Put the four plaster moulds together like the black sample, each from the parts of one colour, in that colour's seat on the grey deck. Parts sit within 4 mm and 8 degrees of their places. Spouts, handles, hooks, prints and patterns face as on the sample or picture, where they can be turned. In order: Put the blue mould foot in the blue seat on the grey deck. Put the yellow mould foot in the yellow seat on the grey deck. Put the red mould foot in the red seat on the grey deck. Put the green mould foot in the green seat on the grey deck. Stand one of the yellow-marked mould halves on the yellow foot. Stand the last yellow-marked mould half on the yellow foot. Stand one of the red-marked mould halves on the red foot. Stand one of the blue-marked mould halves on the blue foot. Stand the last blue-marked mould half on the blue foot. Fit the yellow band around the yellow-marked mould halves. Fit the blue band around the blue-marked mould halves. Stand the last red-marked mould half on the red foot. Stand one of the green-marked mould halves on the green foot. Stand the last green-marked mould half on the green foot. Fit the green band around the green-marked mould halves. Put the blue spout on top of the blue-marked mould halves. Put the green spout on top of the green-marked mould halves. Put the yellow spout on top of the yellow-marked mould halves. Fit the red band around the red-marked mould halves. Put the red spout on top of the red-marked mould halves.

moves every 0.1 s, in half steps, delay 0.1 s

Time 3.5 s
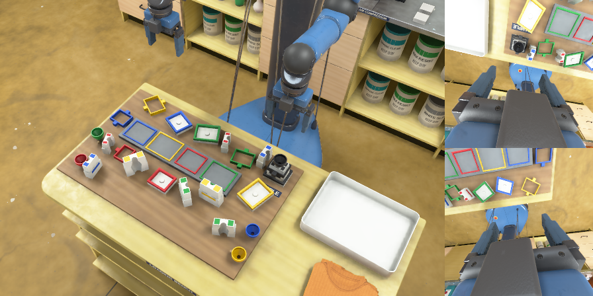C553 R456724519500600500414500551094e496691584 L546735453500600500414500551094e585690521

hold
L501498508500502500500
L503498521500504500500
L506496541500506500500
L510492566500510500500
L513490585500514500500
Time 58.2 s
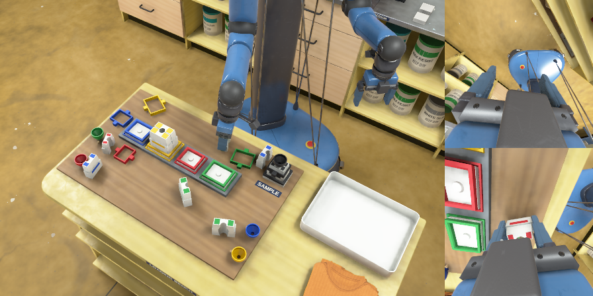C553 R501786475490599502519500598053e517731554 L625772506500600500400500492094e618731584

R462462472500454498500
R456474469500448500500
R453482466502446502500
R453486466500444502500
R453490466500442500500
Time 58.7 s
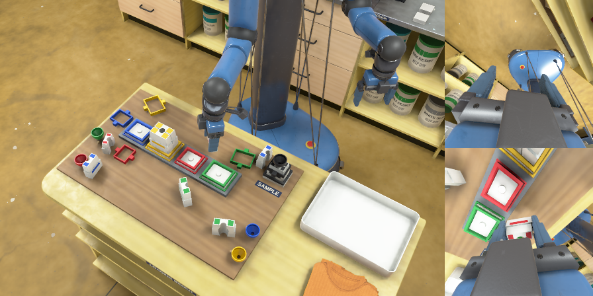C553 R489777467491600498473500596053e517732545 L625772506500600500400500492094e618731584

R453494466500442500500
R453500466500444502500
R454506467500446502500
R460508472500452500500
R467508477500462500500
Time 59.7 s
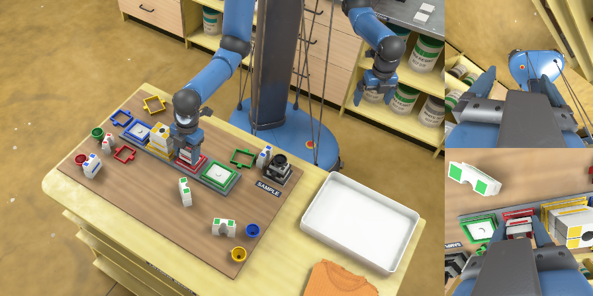C553 R472779454494599491416500554053e510731531 L625772506500600500400500492094e618731584

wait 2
R502500502
R502502502500500498500
R502508500
R500510500
R500510500
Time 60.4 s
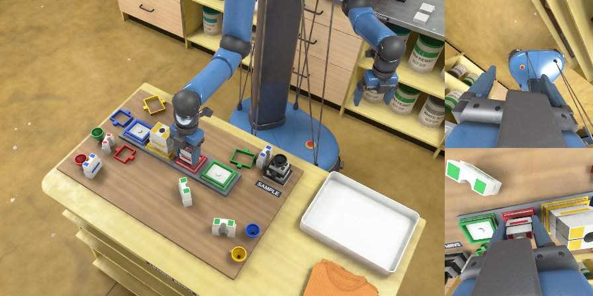C553 R472781454495600491416501554053e510731531 L625772506500600500400500492094e618731584

R500508500
R500508500
R500506500
R500504500
hold
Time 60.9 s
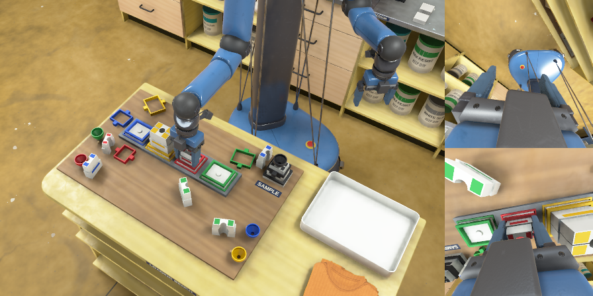C553 R472783454495600491416501554053e510731531 L625772506500600500400500492094e618731584

hold
R500500500500500500515
hold
hold
hold
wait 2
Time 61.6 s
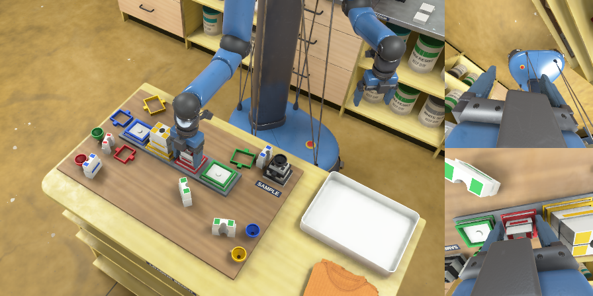C553 R472783454495599491416500554068e511731531 L625772506500600500400500492094e618731584

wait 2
R500484500
R500468500500500500510
R504446501500504500500
R514434502500510500500
R538448506502528500500
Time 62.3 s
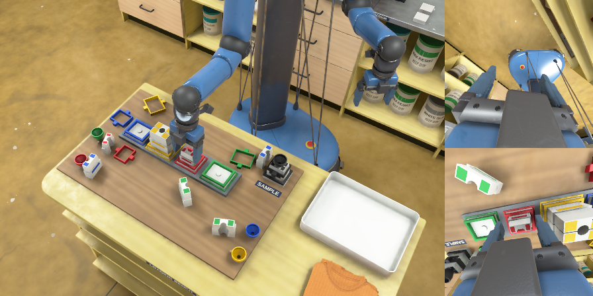C553 R473774454495599491417500556068e510731530 L625772506500600500400500492094e618731584

R559470509502544498500
R568488508502552498500
R570498509500554498500
R570504509500552498500
R570506509501550496500
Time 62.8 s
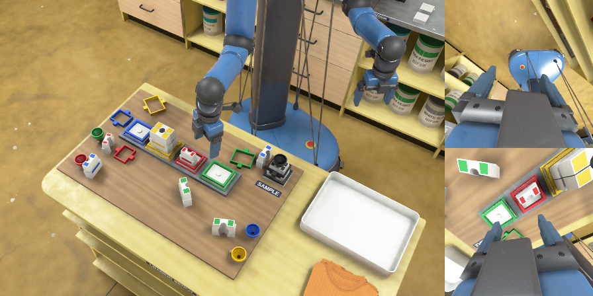C553 R490768457492600495449500586078e513732533 L625772506500600500400500492094e618731584

R570508509501550496500
R570508509500552498500
R568508508502552498500
R568510508502550498500
R568510506500550500500
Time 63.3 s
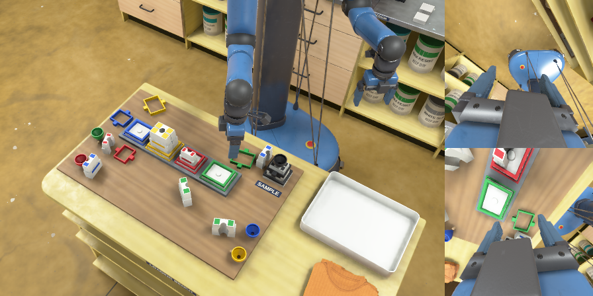C553 R509771459493600500496499600078e515732537 L625772506500600500400500492094e618731584

R568510506500550500500
R566512506500550500500
R562514503500550500500
R554514502502544502500
R544512501502536502500
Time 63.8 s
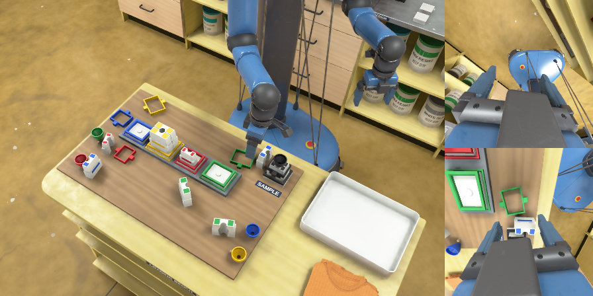C553 R527774461492600504542499591078e516732536 L625772506500600500400500492094e618731584

R529510498500526502500
R516506498500516502500
hold
R502500500500502500500
hold
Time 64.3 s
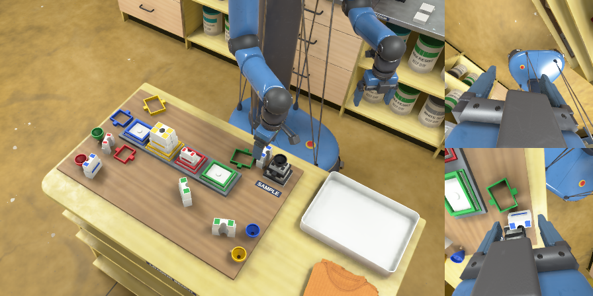C553 R533776461491599506557500582078e517732533 L625772506500600500400500492094e618731584

hold
R500508500
R500518502500500498500
R500532502
R500542500
R500540500
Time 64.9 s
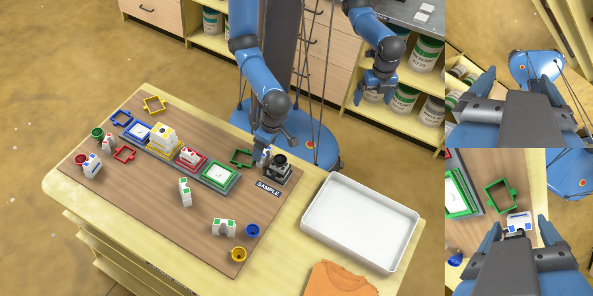C553 R533780461492599506557499582078e517732534 L625772506500600500400500492094e618731584

R500532500498500500476
R500520500
R500510502
R500504500
hold
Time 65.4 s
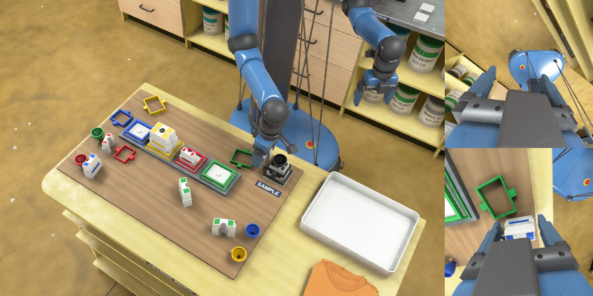C553 R533788461492599506557500582071e517732535 L625772506500600500400500492094e618731584

hold
hold
R500500500500500500493
R500500500500500500504
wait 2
R500488500
R496472501
R476456509500490500500
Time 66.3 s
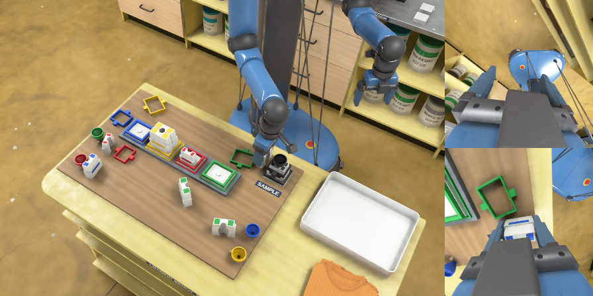C553 R533786461492600506557500582060e517732535 L625772506500600500400500492094e618731584

R455446519502480500500
R431452530504472501500
R416466536504466501500
R412474535502466502500
R412478535504466503500
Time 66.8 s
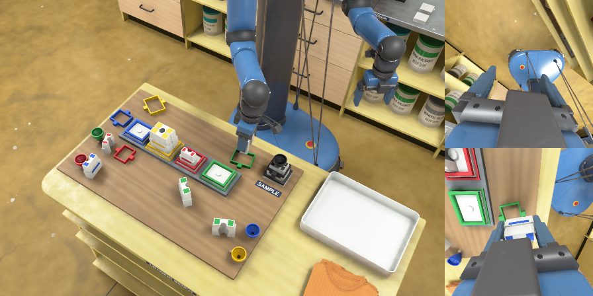C553 R516775468491599505536498593060e515732542 L625772506500600500400500492094e618731584

R414482535504464503500
R414484533504466503500
R416484532504466503500
R418484532504466501500
R418484532504468501500
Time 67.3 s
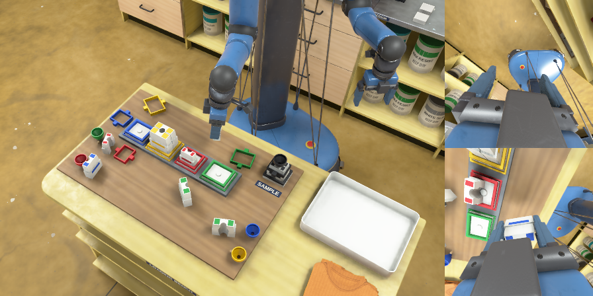C553 R492770477489599505504496600060e517731549 L625772506500600500400500492094e618731584

R418484532504468503500
R418484532504468503500
R418484532504468503500
R416484534504466501500
R414486533504466501500
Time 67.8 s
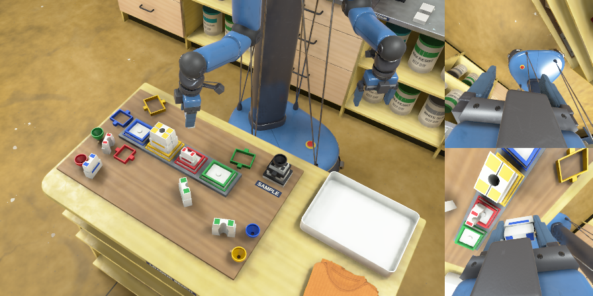C553 R469766486487599504473493596060e520732547 L625772506500600500400500492094e618731584

R412488531504466501500
R411490527504462501500
R408500518502460500500
R406514508500458498500
R413534489499458496500
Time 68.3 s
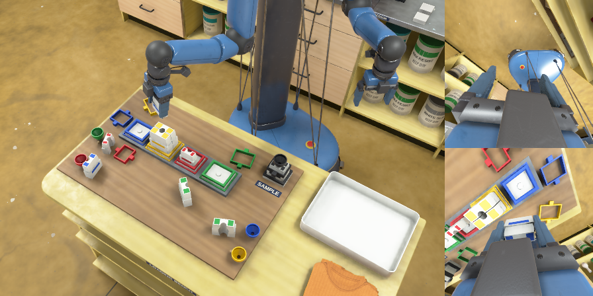C553 R445764492487599501441491580060e514732539 L625772506500600500400500492094e618731584

R426548468495460495500
R441550463493466495500
R457542465493474495500
R473530476492482497500
R486518484494490499500
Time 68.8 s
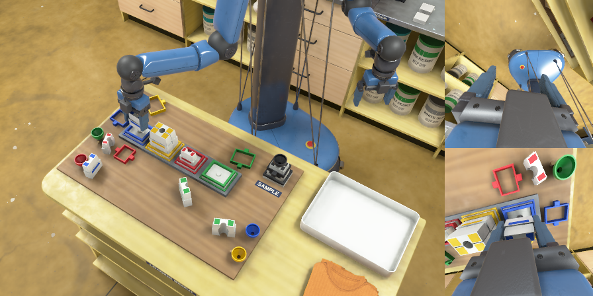C553 R428776485493600493418499558060e500730531 L625772506500600500400500492094e618731584

R495506491498496500500
R498500498
hold
hold
R498502498500498500500
R498506498502498498500
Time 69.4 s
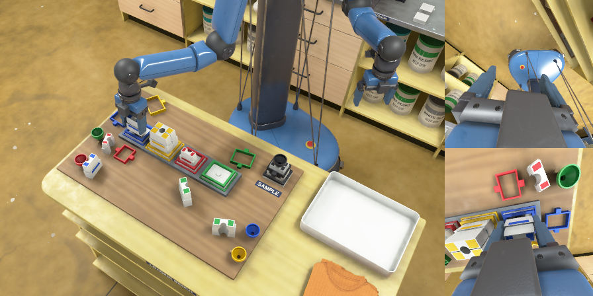C553 R427778483494599491417500555060e498730530 L625772506500600500400500492094e618731584

R500510500
R500512500500500500500
R500510500
R500506500
R500506500
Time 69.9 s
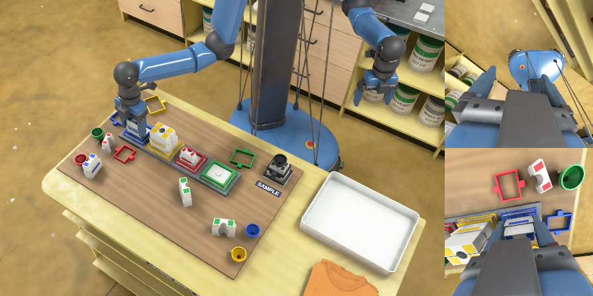C553 R427780483495600492416500554060e498730530 L625772506500600500400500492094e618731584

R500508500
hold
hold
R500500500500500500515
hold
hold
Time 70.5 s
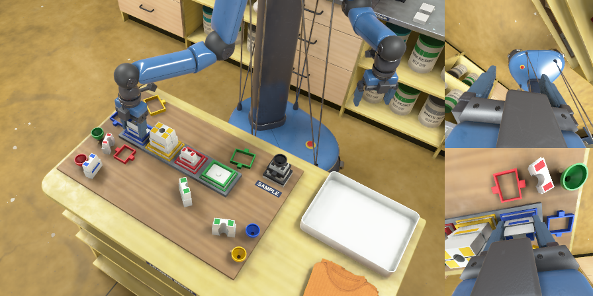C553 R427782483495600492416500554060e498730530 L625772506500600500400500492094e618731584

hold
hold
hold
R500488500
R500472500500500500504
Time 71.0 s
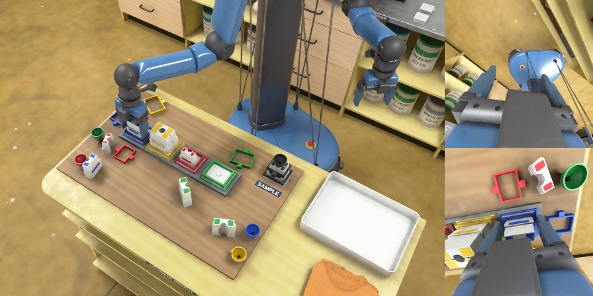C553 R427782483495600492416500554075e498730530 L625772506500600500400500492094e618731584

R500450498
R497438495500504500500
R483446481499522504500
R469464467499540506500
R462484460499550506500
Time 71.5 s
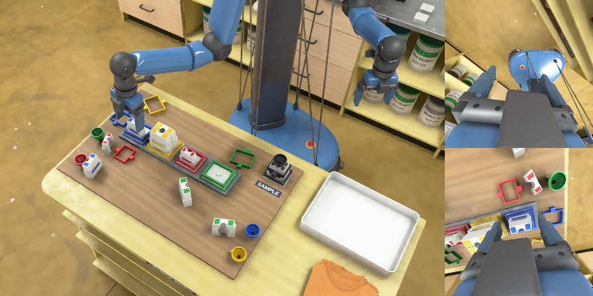C553 R424769480492599492423499564079e495729528 L625772506500600500400500492094e618731584

R458498457499554508500
R458506455498554510500
R460508456498554510500
R460510457497554510500
R460512457497554510500
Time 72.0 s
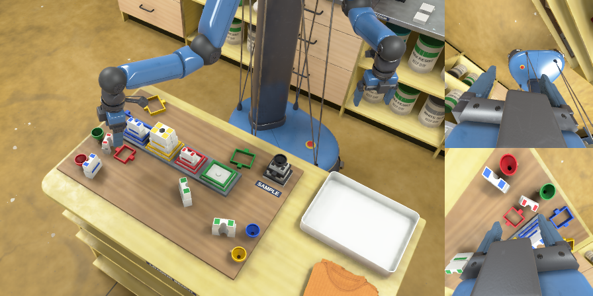C553 R413769468481598498465495593079e487725519 L625772506500600500400500492094e618731584

R460512457497554510500
R460512457497554510500
R460514459497552510500
R461514462497550510500
R469512467497544508500
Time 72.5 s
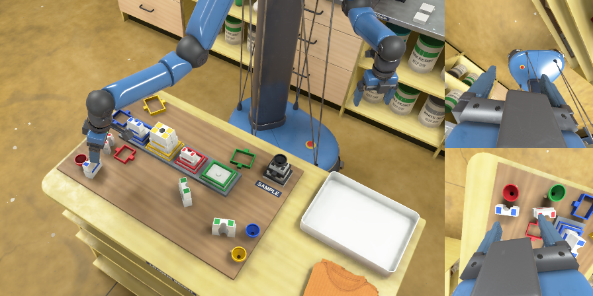C553 R402773456474596507516497599079e478717507 L625772506500600500400500492094e618731584

R476510474497536508500
R484508483499524506500
R491504491499514504500
hold
hold
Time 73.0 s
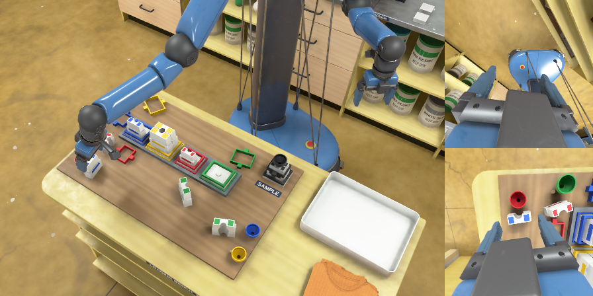C553 R397776450472595513540500591079e471708498 L625772506500600500400500492094e618731584

hold
R500504502500502500500
R500510502498502500500
R500516500
R500522500
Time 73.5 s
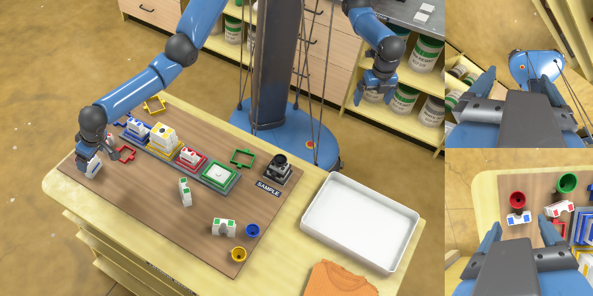C553 R397777451472595512541500591079e471708498 L625772506500600500400500492094e618731584

R500532500
R500538500
R500536500
R500528500500500500476
R500516500
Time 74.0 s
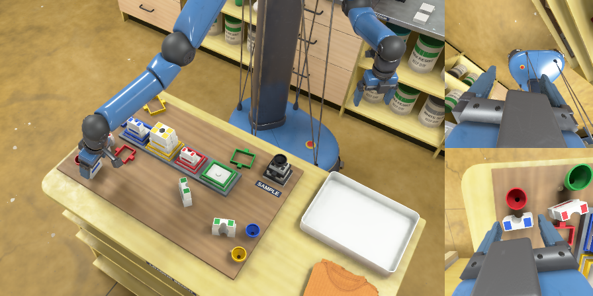C553 R397786451472595512541500591079e469706496 L625772506500600500400500492094e618731584

R500508500
R500504500
hold
hold
hold
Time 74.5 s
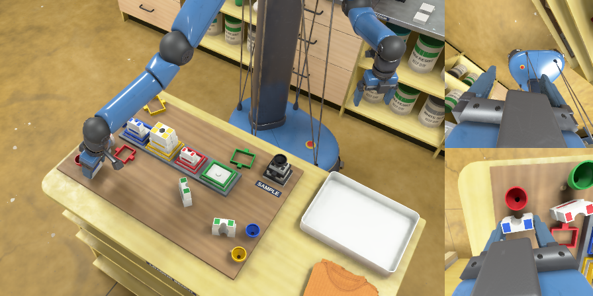C553 R397788451472595512541500591060e468704495 L625772506500600500400500492094e618731584

hold
R500500502500500500493
R500500502500500500504
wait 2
R500488500
R502476500
R507462505500492500500
R518452513500484498500
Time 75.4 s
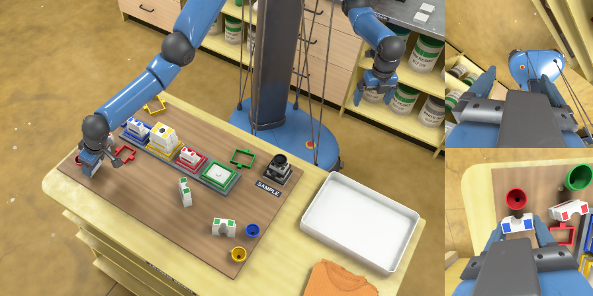C553 R397785451472595512540500592060e469706496 L625772506500600500400500492094e618731584

R531448525499476496500
R541446535499466494500
R553448549501458492500
R562450560501452492500
R568458569502448490500
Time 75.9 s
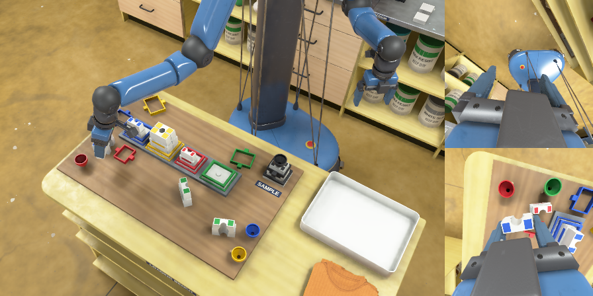C553 R408770460474597503510500599060e481720510 L625772506500600500400500492094e618731584

R570464573504446488500
R569470575504446488500
R569478577504446488500
R567488577502444488500
R562502570499442492500
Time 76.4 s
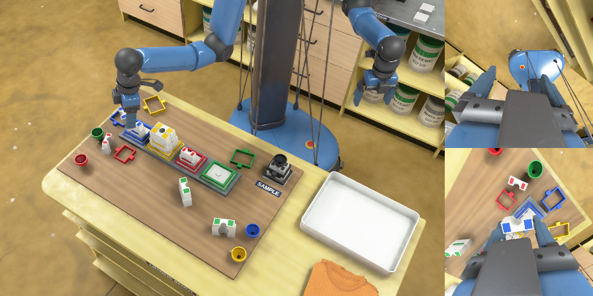C553 R427762481485599494459499591060e497729527 L625772506500600500400500492094e618731584

R542526555496442499500
R521548538491446507500
R502558516488456512500
R488558500487468516500
R485544494490478513500
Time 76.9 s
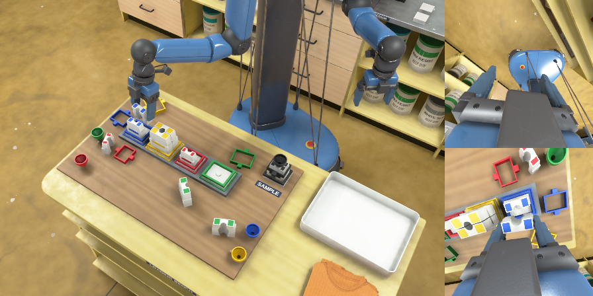C553 R434772492486597480421501562060e511732538 L625772506500600500400500492094e618731584

R491526495493488507500
R494510497495494505500
hold
hold
hold
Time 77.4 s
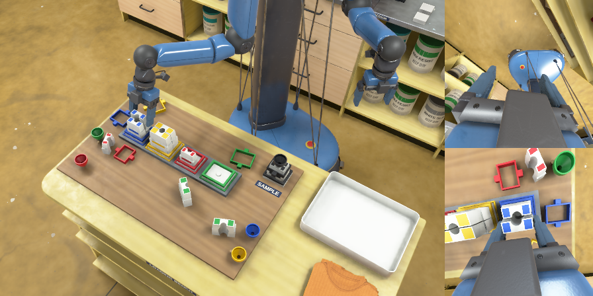C553 R432778491483595474416500554060e514732540 L625772506500600500400500492094e618731584

R500502498
R498508498
R498514498498502500500
R500516500
R500514502500500500500
R500508500
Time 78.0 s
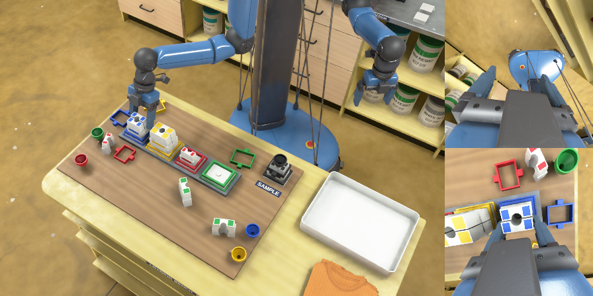C553 R432781491483595473417500555060e514732540 L625772506500600500400500492094e618731584

R500502500
hold
hold
R500500500500500500515
hold
hold
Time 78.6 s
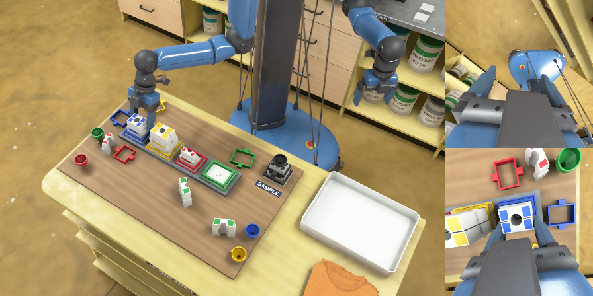C553 R432782491483595474416500555060e514732540 L625772506500600500400500492094e618731584

hold
hold
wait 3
R502488500
R502472500
R500450500
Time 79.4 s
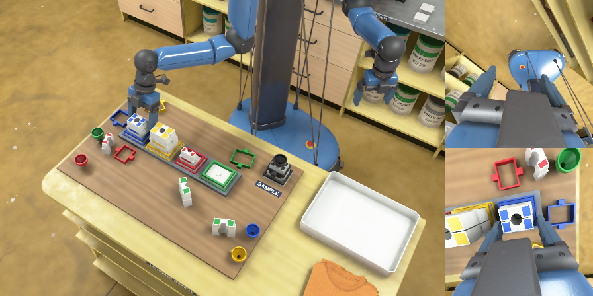C553 R432781491483595474416500555075e514732540 L625772506500600500400500492094e618731584

R499438504502498498500
R505454521512482498500
R508478540522466499500
R510502552528458500500
R510520556531456499500
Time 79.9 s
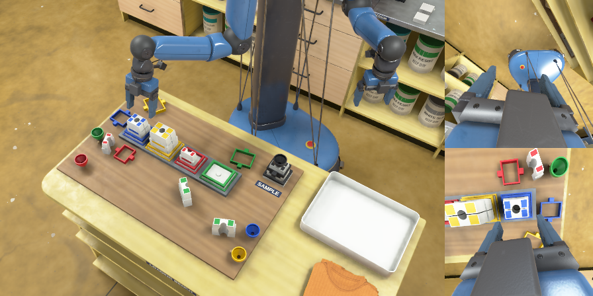C553 R433769495486597480410496543075e512732539 L625772506500600500400500492094e618731584

R510530556531456497500
R507532558531456499500
R507534560531454499500
R505534559531454497500
R505536557531456497500
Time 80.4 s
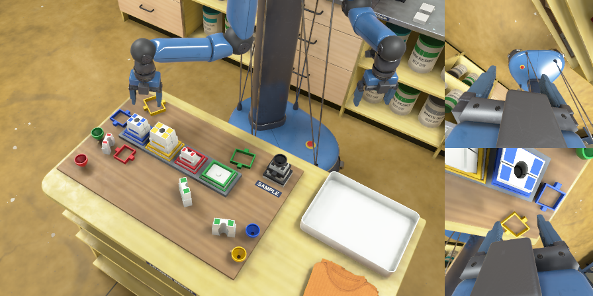C553 R435777511490599504400490499075e513732539 L625772506500600500400500492094e618731584

R504534555529458496500
R503528547525464498500
R501524536521470497500
R500516524514480498500
R500508514508488499500
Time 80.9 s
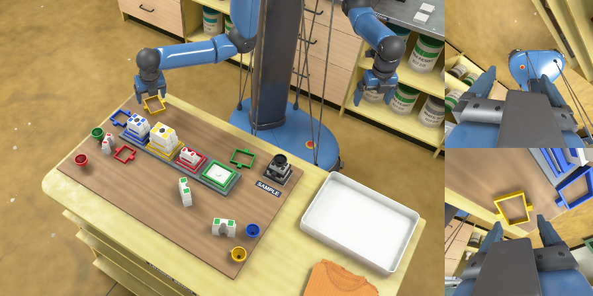C553 R436786525488596525408499461075e517732541 L625772506500600500400500492094e618731584

R501504506
hold
R500500500
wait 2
R500504500
R500510500
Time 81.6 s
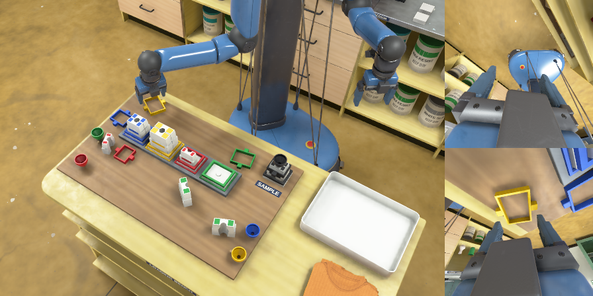C553 R436787527487595528410500456075e517732541 L625772506500600500400500492094e618731584

R500516500
R500520500500500502478
R500514500
R500508500500500500500
hold
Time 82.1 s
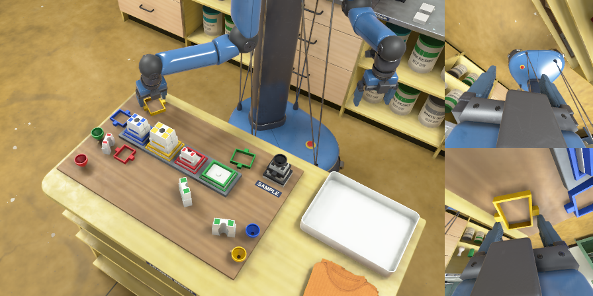C553 R436791527486595528410500456075e518732541 L625772506500600500400500492094e618731584

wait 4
R500500500500500500496
hold
hold
R500486500
R500472498
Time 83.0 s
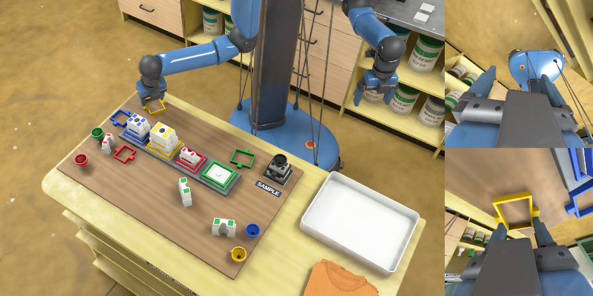C553 R436792527486595528410500457057e517732541 L625772506500600500400500492094e618731584

R502452484500496500500
R505436466498488500500
R506430446496482501500
R509432430494478501500
R510438423494476501500
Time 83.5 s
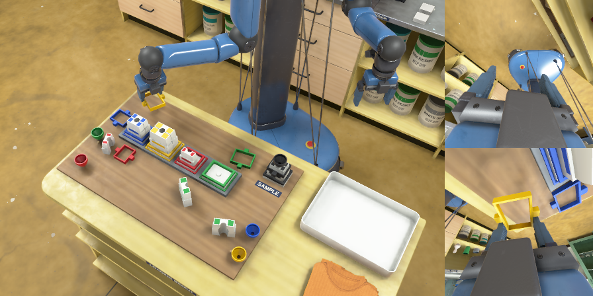C553 R437778520483595525414498449057e517732541 L625772506500600500400500492094e618731584

R511444417496474501500
R514452411496472499500
R516464409498472500500
R518478408500472500500
R520492408502474500500
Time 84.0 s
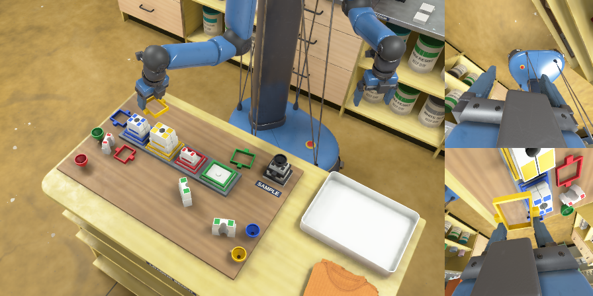C553 R441763497477596517429496429057e511732537 L625772506500600500400500492094e618731584

R520504422504478501500
R519510440506480499500
R514510462506486499500
R507508479504492499500
R503504490
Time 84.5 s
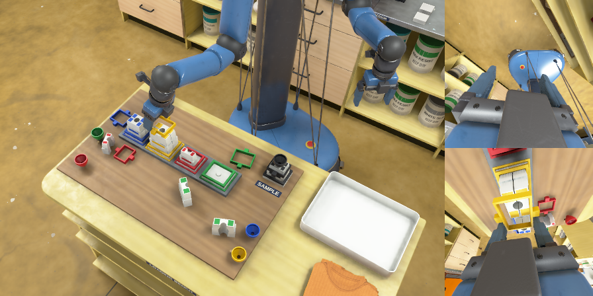C553 R446764478474595517445500416057e507731529 L625772506500600500400500492094e618731584

hold
hold
R500506500498500500490
R498514500498498500500
R498522500
